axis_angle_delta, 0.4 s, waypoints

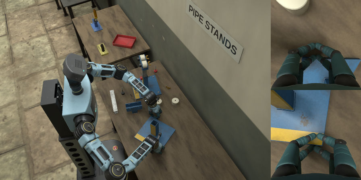R 475 -216 779, 19 22 -96, 81 -59 2, 0, tips 19 -6 129, 19 10 128, -19 1 124, -19 -12 129. L 518 56 777, 17 -4 -99, 80 -58 16, 0, tips 19 5 131, 19 -8 130, -19 -5 130, -19 8 131. Base. Camera 354 -992 2375, 2 64 -77, 99 -13 -8

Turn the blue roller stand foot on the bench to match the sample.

right position: 4.4 -0.5 -0.1; rotation: -0.33 -0.03 0.94 15.9; gripper: 0.0; thumb: 0.0 2.6 -1.8; index: 0.0 -3.7 -2.8; middle: 0.0 -2.6 -2.1; ring: 0.0 4.0 -3.0
left position: -3.6 -1.7 0.0; rotation: -0.07 0.00 1.00 15.0; thumb: 0.0 -0.2 -0.1; index: 0.0 0.4 -0.1; middle: 0.0 0.2 -0.1; ring: 0.0 -0.4 -0.1
base: 0.0 0.0 0.0
